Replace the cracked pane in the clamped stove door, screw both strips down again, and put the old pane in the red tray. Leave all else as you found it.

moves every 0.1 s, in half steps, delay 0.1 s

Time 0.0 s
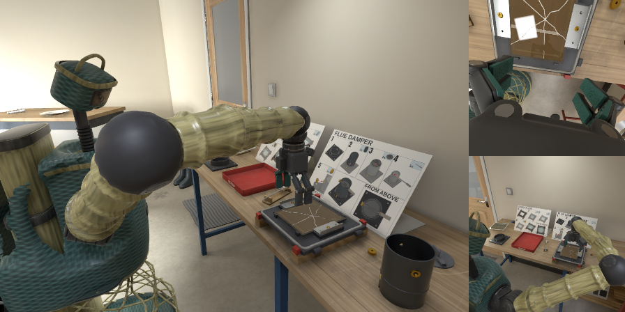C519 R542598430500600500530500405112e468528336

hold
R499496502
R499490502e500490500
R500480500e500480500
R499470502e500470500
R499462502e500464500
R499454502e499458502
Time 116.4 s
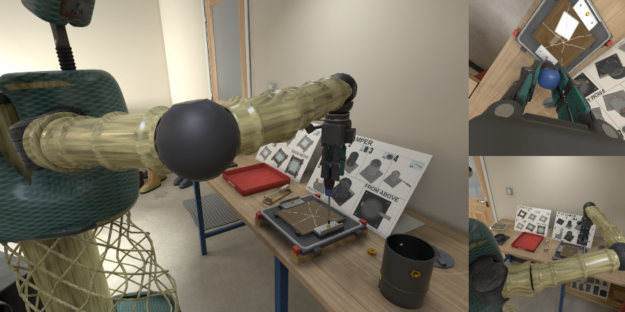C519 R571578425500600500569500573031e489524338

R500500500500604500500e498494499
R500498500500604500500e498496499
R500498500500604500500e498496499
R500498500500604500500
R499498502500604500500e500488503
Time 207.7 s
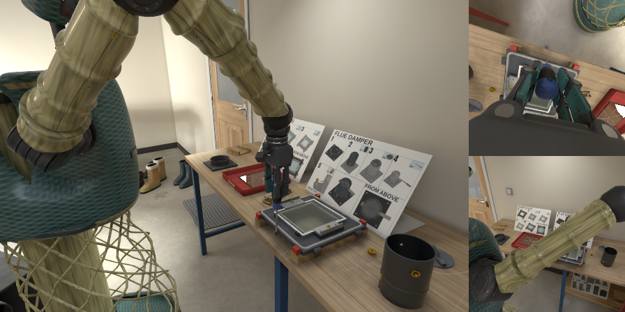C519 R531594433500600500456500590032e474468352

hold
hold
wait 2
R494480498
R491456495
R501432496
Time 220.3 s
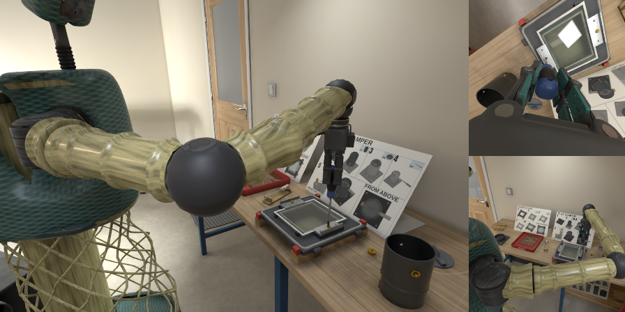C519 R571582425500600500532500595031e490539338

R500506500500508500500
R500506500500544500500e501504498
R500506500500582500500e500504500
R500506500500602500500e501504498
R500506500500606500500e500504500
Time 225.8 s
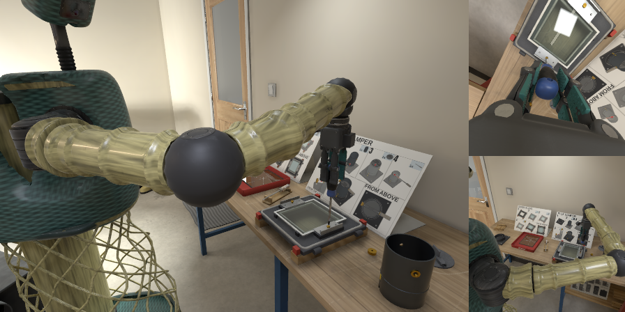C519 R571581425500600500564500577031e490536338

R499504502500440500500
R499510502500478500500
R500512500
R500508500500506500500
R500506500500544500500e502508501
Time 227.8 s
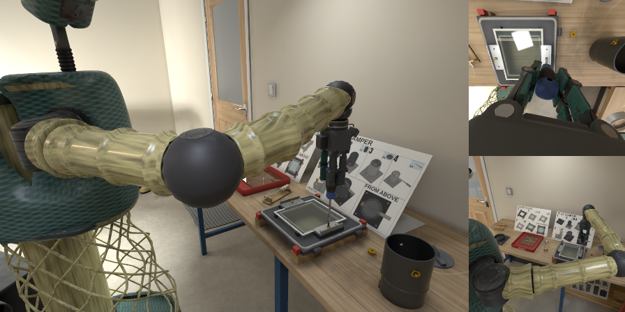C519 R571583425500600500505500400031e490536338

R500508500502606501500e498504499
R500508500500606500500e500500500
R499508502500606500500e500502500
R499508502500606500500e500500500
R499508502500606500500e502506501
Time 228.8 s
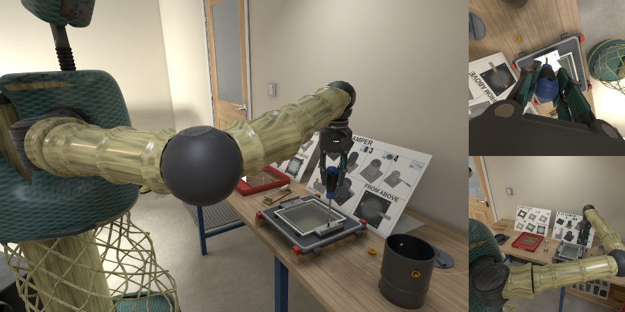C519 R570583425500600500404500528031e490535338

R500508503500504500500
hold
R500506500
R500498500
R500490500500494500500
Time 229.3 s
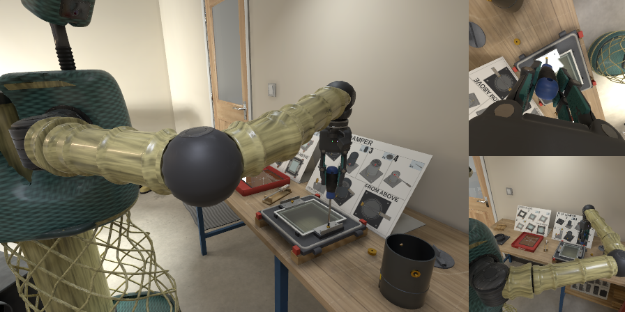C519 R570583425500600500405500532031e490535338

R499488502500456500500
R499490502500418500500e500500500
R499496502500400500500e500506500
R500502500498396499500
R500500500498396499500e498500499
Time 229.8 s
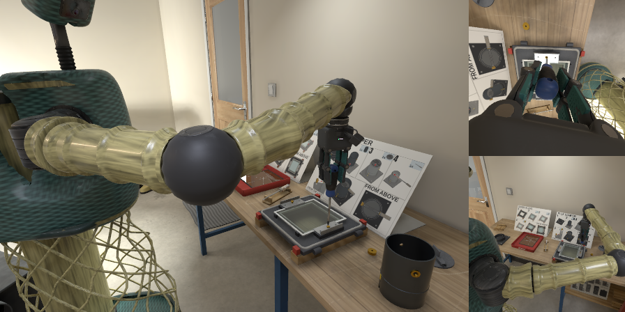C519 R570582425500600500404500472031e490535338

R500496500500396500500e500504500
R499500502500396500500e502508501
R502498501500396500500
R500500500500396500500e500502500
R500498500500396500500e500506500
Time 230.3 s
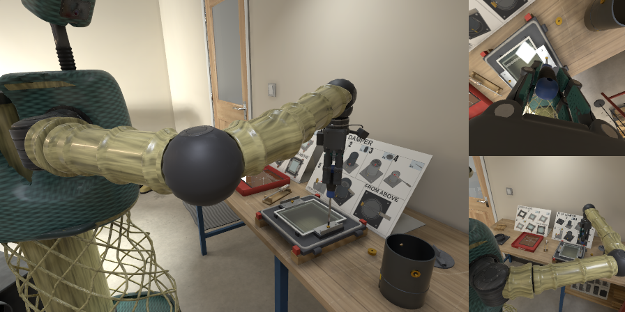C519 R571582425500600500470500405031e490535338

R500500500500396500500e500506500
R500498503500396500500
R500498503500394500500e498500499
R500498503501394498500e502508501
R500500500501396498500
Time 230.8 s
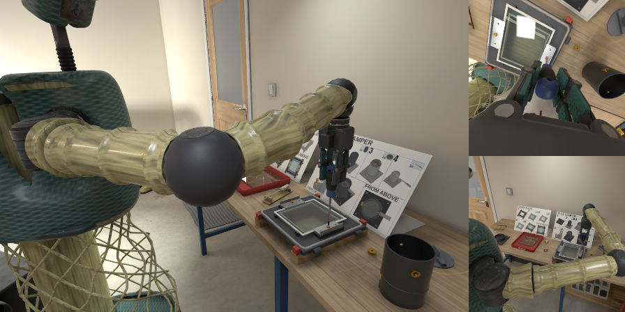C519 R571581425500600500563500422031e490535338

R500500500498396499500e500500500
R499498502498396499500e500506500
R499500504500396500500
R499498502500396500500e500500500
R499498502500396500500e500504500
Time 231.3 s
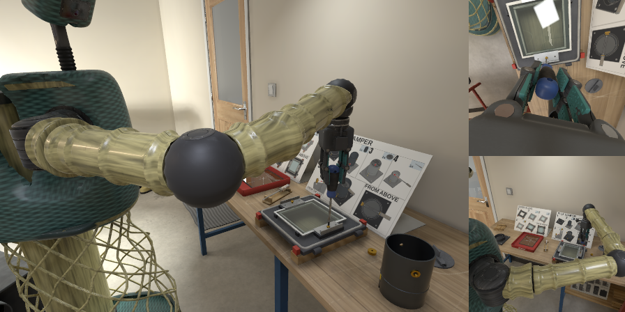C519 R571582425500600500600500509031e490536338

R499500502500396500500e500504500
R499498502500396500500e500500500
R499498502500396500500e500502500
R499500502500402500500
R499506502500438500500e500506500
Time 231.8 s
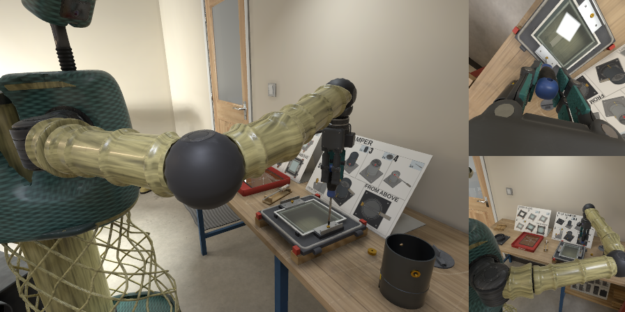C519 R571581425500600500549500587031e490536338

R499508502
R500510500
R500508500500508500500
R499506502500544500500
R500506500500582500500e500502497
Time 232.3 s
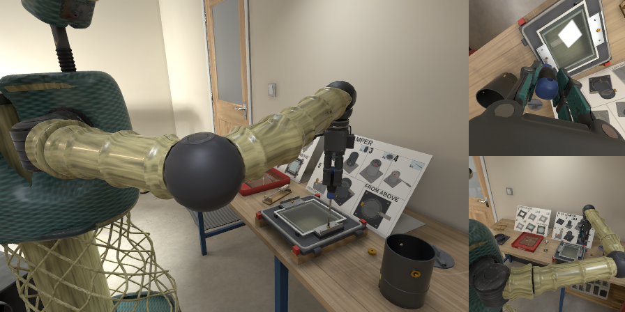C519 R571583425500600500538500593031e490537338

R500506500500600500500e502506501
R500506500500606500500e500502500
R500506500500606500500e500504500
R502506501500606500500e500500500
R500506500500606500500e502502501
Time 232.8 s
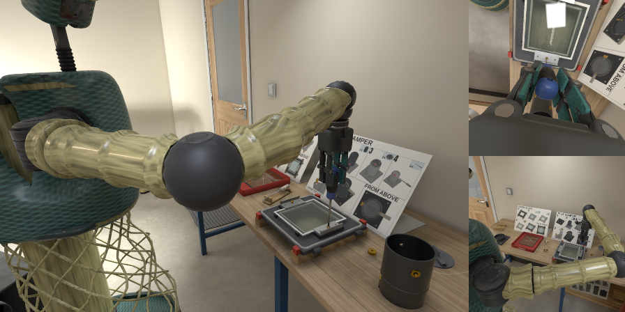C519 R571583425500600500597500525031e490537338

R500506500500606500500
R500506500500606500500e500500500
R500506500500606500500e502508501
R500506500500606500500
R500506500500606500500e500498500
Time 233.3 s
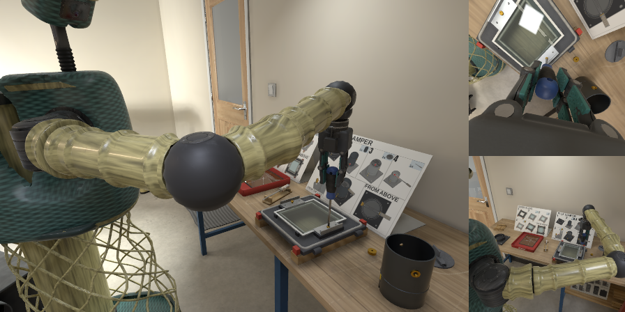C519 R571583425500600500574500433031e490537338

R499506502500606500500e502508501
R500506500499606502500
R500508500500606500500e500496500
R497508500500606500500e500502500
R497508500500606500500e500506497
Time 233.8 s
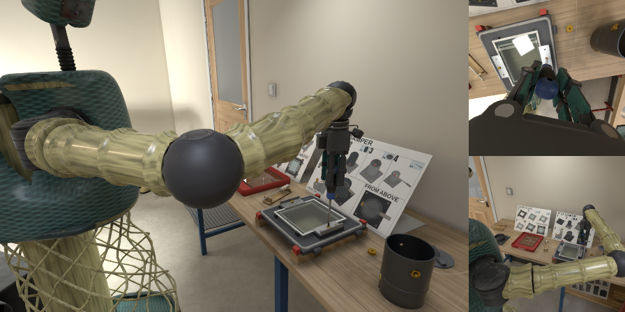C519 R571583425500600500486500401031e490536338

R500508500502606501500e500504500
R499508502500606503500e500504500
R499508502499606502500e500506500
R499508502499606502500e500498500
R499508502500606500500e500500500
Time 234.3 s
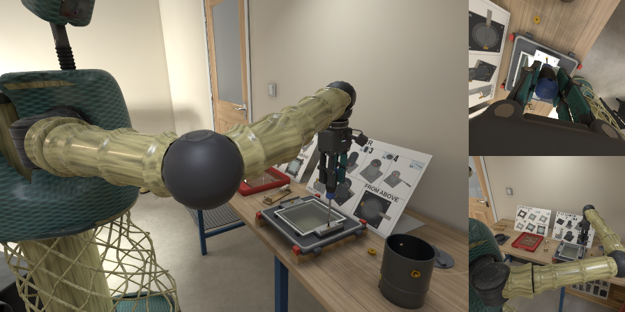C519 R571583425500600500410500457031e490536338

R499508502500606500500e500500500
R500508500499598502500e500504500
R500508500499562502500
R499508502500524500500
hold
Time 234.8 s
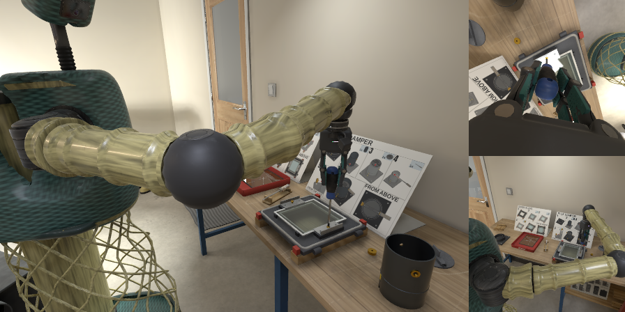C519 R570583425500600500405500531031e490536338

hold
R502498501
R500490500499492502500
R499488502500456500500e500498500
R499490502500418500500
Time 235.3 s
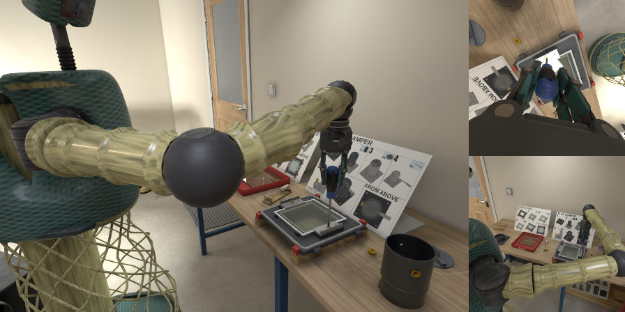C519 R571582425500600500403500526031e490535338

R500498500500402500500e500502500
R500500500500400500500
R500500500500400500500e498502499
R500496500498398499500e498504499
R500498500498396499500
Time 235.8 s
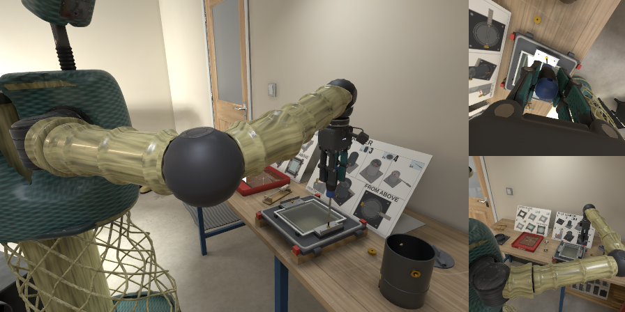C519 R571582425500600500421500439031e490535338

R502498501500394500500e500502500
R500500503500396500500
R500500500500396500500e500502500
R500498500500396500500e500504500
R499498502500396500500e500504500
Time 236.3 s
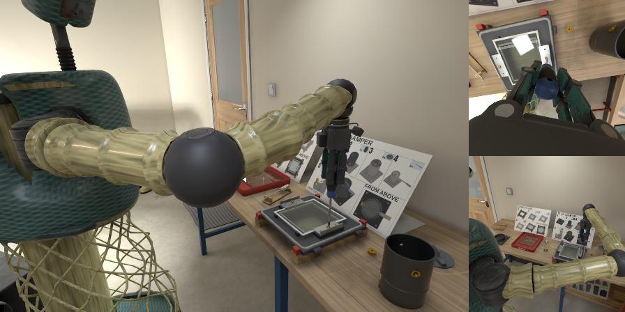C519 R571582425500600500507500400031e490535338

R500498503500396500500e500504500
R500500503500396500500
R500500503500396500500e498500499
R499498502501396498500e500504500
R500498500500394500500e500504500
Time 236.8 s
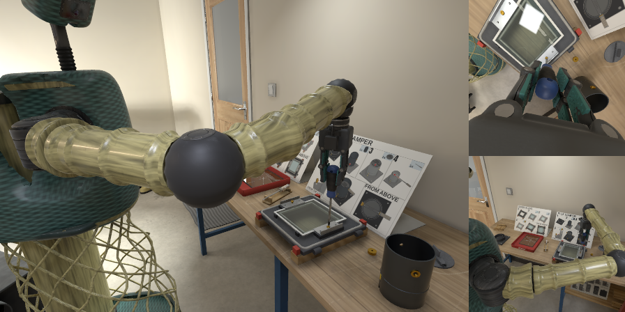C519 R571582425500600500587500450031e490536338

R500498500500394500500e502504501
R499498502500396500500
R497502503500396500500e500504500
R499498502501396498500
R499500502501396498500e502504501
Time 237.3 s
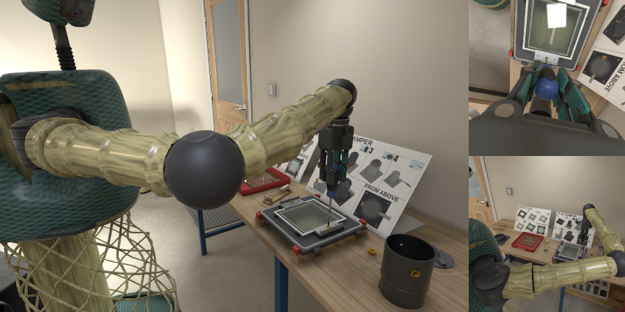C519 R571582425500600500589500545031e490537338

R500496500500396500500
R499500502500400500500e500506500
R499504502500434500500
R499512502
R500510500
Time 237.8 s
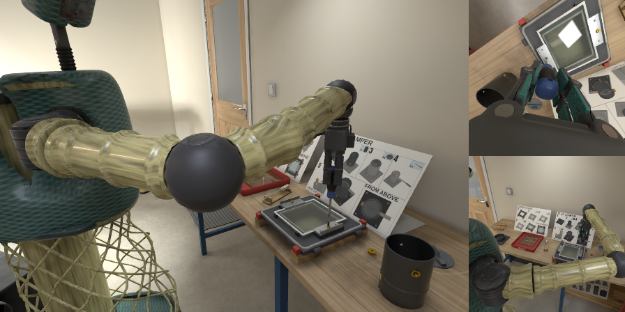C519 R571583425500600500532500595031e490538338

R499508502500504500500
R499506502500538500500
R500506500500580500500e502506501
R502506501500602500500
R500506500500606500500e502506501
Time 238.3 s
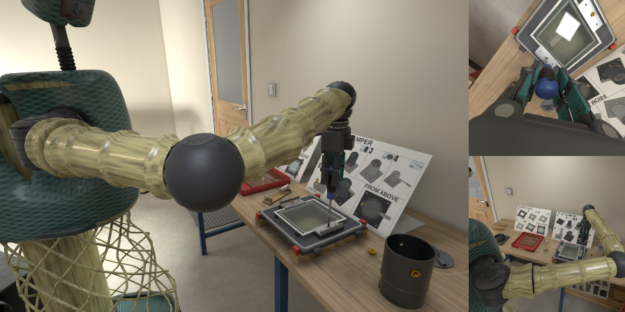C519 R571583425500600500565500576031e490538338

R500506500500606500500
R500506500500606500500e500500500
R501506498500606500500e500502500
R500506500500606500500e502506501
R500506500500608500500
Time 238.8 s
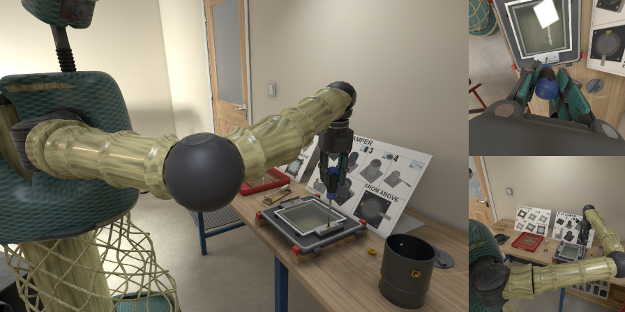C519 R571583425500600500599500488031e490538338

R500506500500608500500e502502501
R500506500500606500500
R500506500500606500500e502506501
R500508500500606500500
R500508500500606500500e502504501
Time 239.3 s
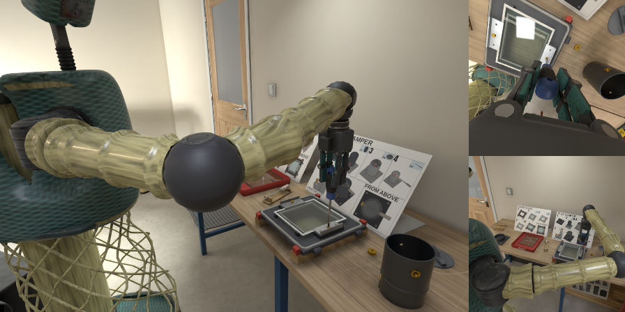C519 R571583425500600500545500411031e490537338

R500508500500606500500e502506501
R500508500500606500500e502504501
R500508500500608500500e500498500
R499508502500608500500e500498500
R499508502500606500500e502502501
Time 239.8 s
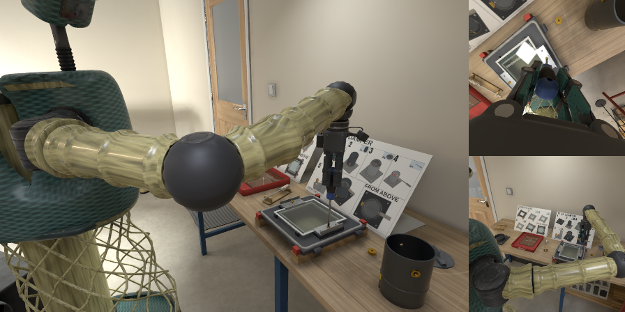C519 R571583425500600500450500413031e490537338

R499508502500606500500e502500501
R500508500500606500500e502504501
R500508500500606500500e502506501
R500508500500606500500e502504501
R499508502500602500500
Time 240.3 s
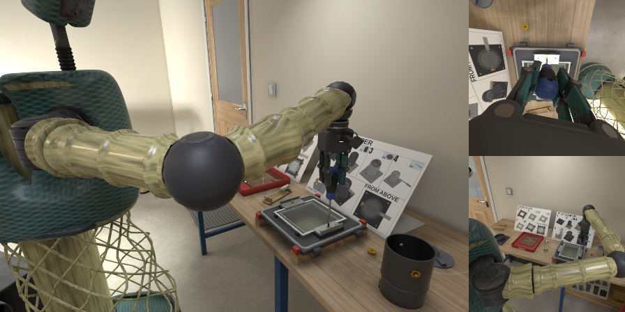C519 R571583425500600500400500492031e490537338

R499508502500568500500
hold
R502508501500506500500
hold
R500506500
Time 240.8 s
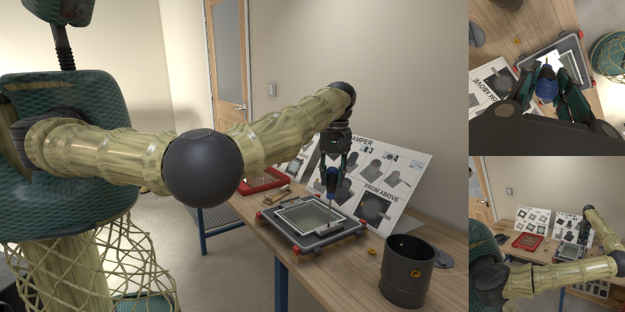C519 R571583425500600500405500532031e490536338

R499498502e502508501
R500490500500496500500
R500488500500462500500
R499492502500420500500e498494499
R499496502500400500500e500506500
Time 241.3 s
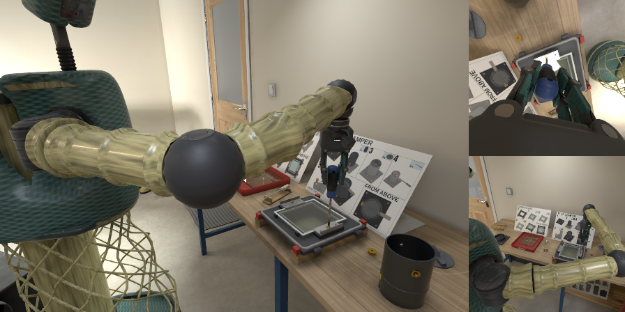C519 R571582425500600500401500512031e490536338

R500500500500396500500
R500500500500396500500e500500500
R499498502500396500500e500506500
R499498502500396500500
R500500500500396500500e500500500
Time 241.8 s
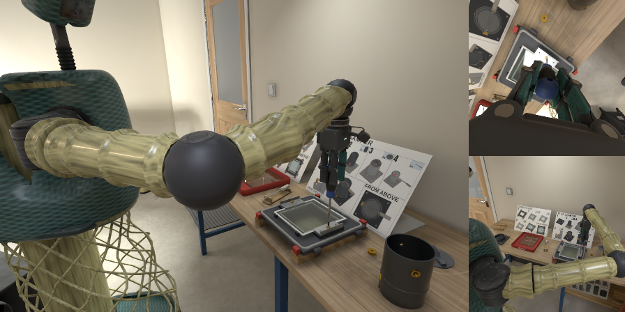C519 R571582425500600500434500424031e490537338

R500500500501396498500e502506501
R499498502501396498500
R500498503500396500500e498502499
R500498503500396500500
R500500503500396500500e500506500
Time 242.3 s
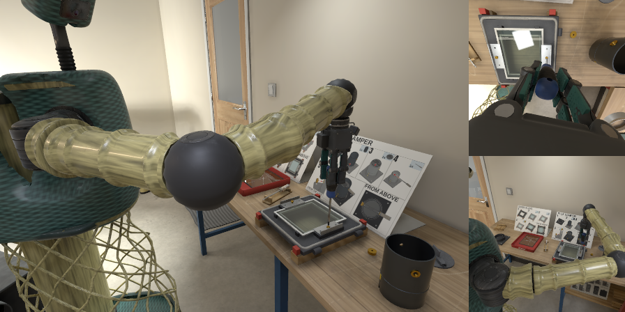C519 R571582425500600500526500403031e490537338

R500498500500396497500
R500500500500394497500e500500500
R500498500500394500500e500506500
R499498502500396500500
R500498503500396500500e500500500
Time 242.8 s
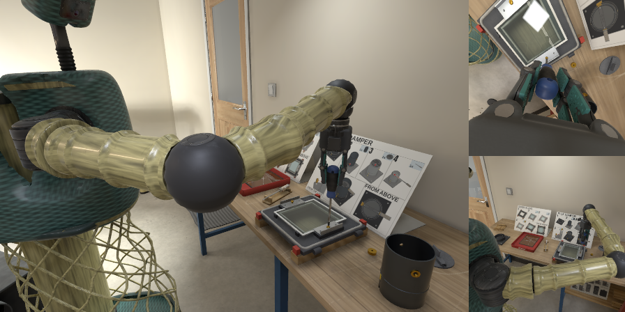C519 R571582425500600500595500469031e490538338

R499500502500396500500
R499500502500396500500e500502503
R499498502501396498500e500502500
R499498502501396498500e502506501
R499496502500396500500
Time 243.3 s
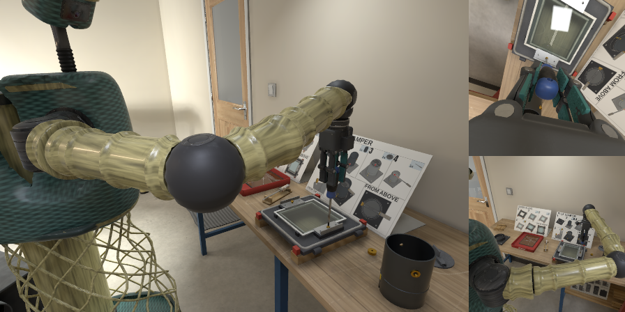C519 R571582425500600500579500561031e490538338

R497502503498400499500e500504500
R500504503500434497500
R500510500500476500500
R498508499
R499508502500504500500
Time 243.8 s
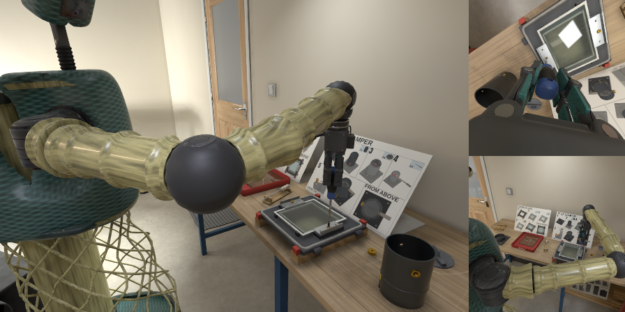C519 R571583425500600500532500595031e490538338

R499506502500538500500
R502506501500580500500e500504500
R502506501502602501500
R500506500500606500500e502506501
R500506500500606500500
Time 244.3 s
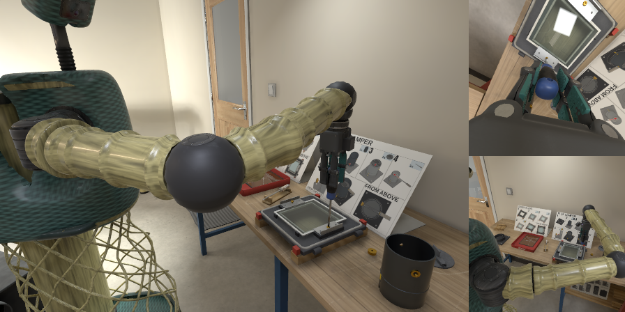C519 R571583425500600500579500561031e490538338

R500506500500606500500e502506501
R500506500500606500500
R500506500500606500500e500500500
R500506500500606500500e500502500
R500506500500606500500e502508501
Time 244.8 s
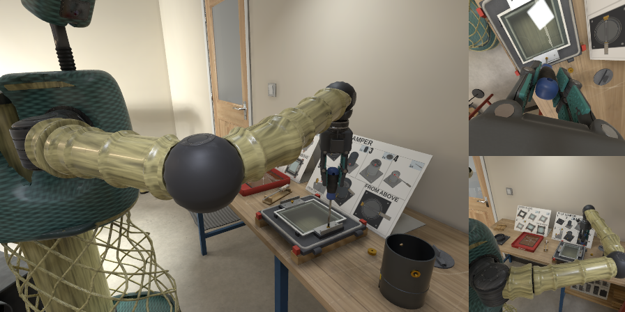C519 R571583425500600500595500469031e490538338

R500506500500606500500
R500506500500606500500e502502501
R500506500500608500500
R500506500500608500500e500500500
R500506500500606500500e500504500
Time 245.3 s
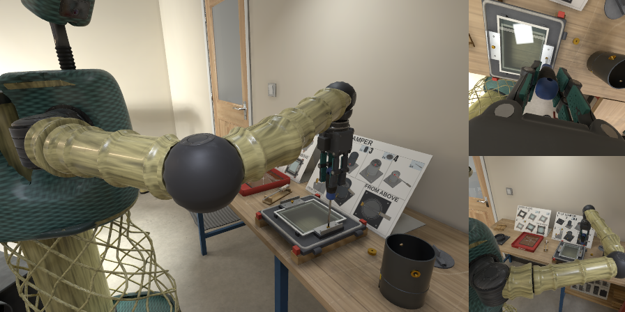C519 R571583425500600500526500404031e490538338

R499506502500606500500e502508501
R499506502500606500500
R499506502500606500500e500498500
R499506502500606500500e500504500
R500506500500606500500e502508501
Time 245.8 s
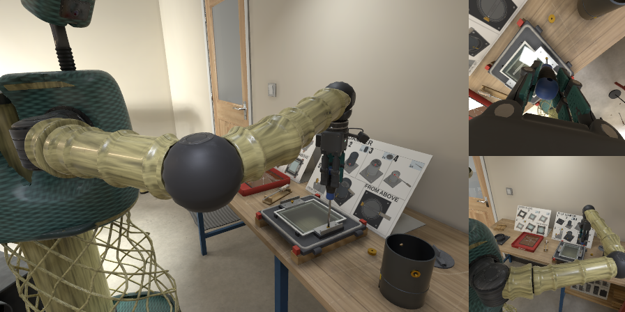C519 R570583425501600500435500424031e490537338

R502506501502606501500
R499506502500606500500e500498500
R499506502500606500500e502506501
R500506503500602500500
R502506501500568500500
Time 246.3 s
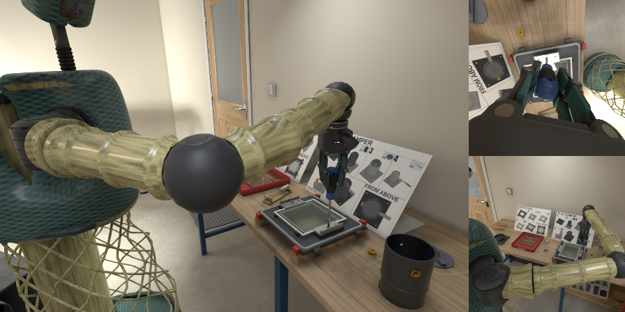C519 R570583425500600500401500512031e490538338

R499506502500526500500
hold
hold
R500496500e500504500
R500488500500494500500e500504500
R499488502500458500500e500502500
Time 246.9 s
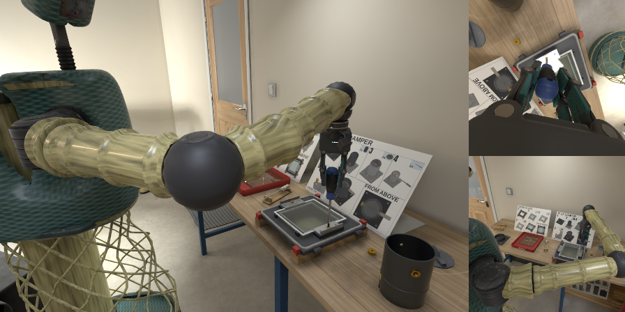C519 R570583425500600500405500531031e490537338

R499492502500418500500e500500500
R499498502500398500500e500498503
R502500501500396500500e498500499
R500500500498396499500
R500496500500396500500e500500500
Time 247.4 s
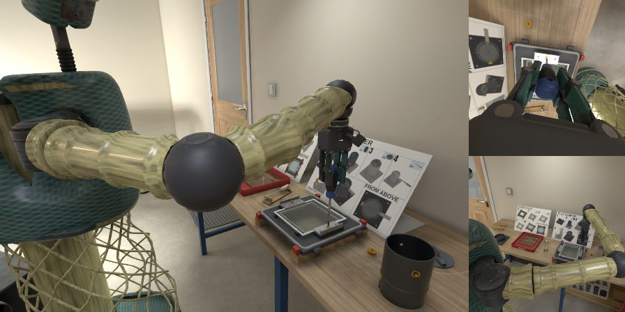C519 R570582425500600500407500462031e490538338

R499500502500396500500
R500500503500396500500e498500499
R500498500500396500500e500504500
R499500502500396500500
R500498500501396498500e502500501
